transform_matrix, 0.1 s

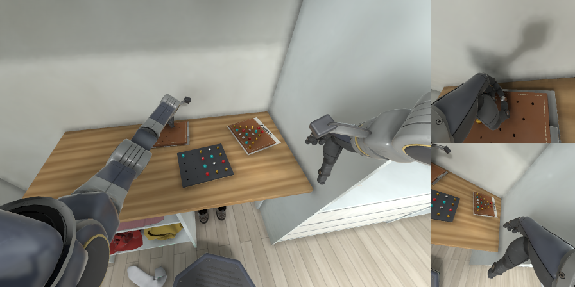R 390 -181 297, 0 0 -100, 100 2 0, 96, tips 15 -12 123, 21 106 124, 4 106 125, -13 107 122, -28 104 102. L 712 393 15, 0 0 -100, -60 -80 0, 2, tips 18 -34 106, 19 -57 108, 6 -45 62, -10 -43 56, -22 -42 51. Base. Camera 111 15 620, 65 13 -75, 19 -98 0
right matrix: -0.018 1.000 -0.002 0.390 1.000 0.018 0.003 -0.181 0.003 -0.001 -1.000 0.297; gripper: 0.096; thumb: 0.015 -0.012 0.123; index: 0.021 0.106 0.124; middle: 0.004 0.106 0.125; ring: -0.013 0.107 0.122; little: -0.028 0.104 0.102
left matrix: 0.797 -0.604 0.004 0.712 -0.604 -0.797 0.000 0.393 0.003 -0.002 -1.000 0.015; gripper: 0.002; thumb: 0.018 -0.034 0.106; index: 0.019 -0.057 0.108; middle: 0.006 -0.045 0.062; ring: -0.010 -0.043 0.056; little: -0.022 -0.042 0.051
base: 0.000 0.000 0.000

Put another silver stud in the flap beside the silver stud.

right matrix: -0.018 1.000 -0.003 0.390 1.000 0.018 0.003 -0.181 0.003 -0.002 -1.000 0.297
left matrix: 0.797 -0.604 0.003 0.712 -0.604 -0.797 0.000 0.393 0.003 -0.002 -1.000 0.015; gripper: 0.003; thumb: 0.018 -0.033 0.106; index: 0.018 -0.059 0.108; middle: 0.006 -0.044 0.063
